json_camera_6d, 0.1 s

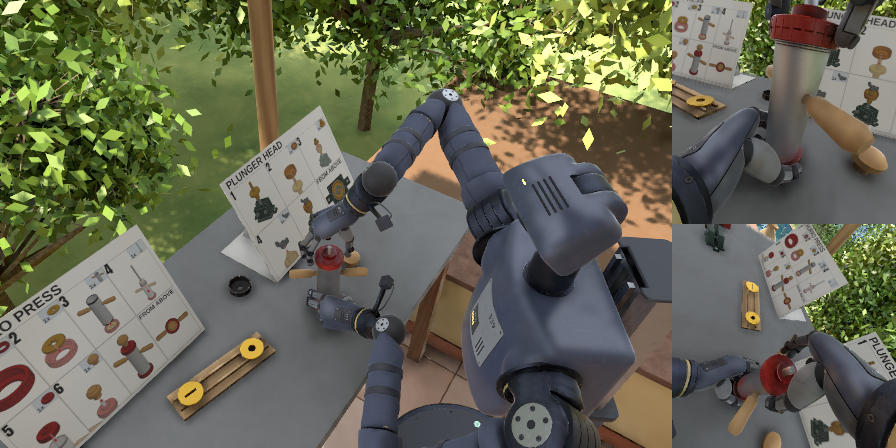R -16 71 1148, -4 71 70, -97 14 -20, 73, tips 15 3 125, 23 90 126, 6 91 125, -10 40 66, -22 39 60. L -14 183 1266, -15 -8 98, 97 17 17, 64, tips 18 -15 124, 21 -98 125, 1 -89 130, -10 -40 65, -22 -39 59. Base. Camera 1858, 3 -71 -70
{"right": {"position": [-0.016, 0.071, 1.148], "rotation": [0.238, 0.690, -0.683, -0.971, 0.139, -0.197], "gripper": 0.073, "thumb": [0.015, 0.003, 0.125], "index": [0.023, 0.090, 0.126], "middle": [0.006, 0.091, 0.125], "ring": [-0.010, 0.040, 0.066], "little": [-0.022, 0.039, 0.060]}, "left": {"position": [-0.014, 0.183, 1.266], "rotation": [0.185, -0.981, -0.052, 0.971, 0.174, 0.166], "gripper": 0.064, "thumb": [0.018, -0.015, 0.124], "index": [0.021, -0.098, 0.125], "middle": [0.001, -0.089, 0.130], "ring": [-0.010, -0.040, 0.065], "little": [-0.022, -0.039, 0.059]}, "base": [0.000, 0.000, 0.000]}

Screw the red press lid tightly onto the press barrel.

{"right": {"position": [-0.017, 0.071, 1.148], "rotation": [0.238, 0.687, -0.687, -0.971, 0.138, -0.197], "gripper": 0.073, "thumb": [0.015, 0.003, 0.125], "index": [0.023, 0.091, 0.126], "middle": [0.006, 0.091, 0.125], "ring": [-0.010, 0.040, 0.066], "little": [-0.021, 0.039, 0.059]}, "left": {"position": [-0.015, 0.184, 1.267], "rotation": [0.179, -0.982, -0.058, 0.973, 0.167, 0.161], "gripper": 0.050, "thumb": [0.018, -0.028, 0.123], "index": [0.022, -0.098, 0.125], "middle": [0.001, -0.075, 0.129], "ring": [-0.010, -0.040, 0.067], "little": [-0.021, -0.039, 0.059]}, "base": [0.000, 0.000, 0.000]}
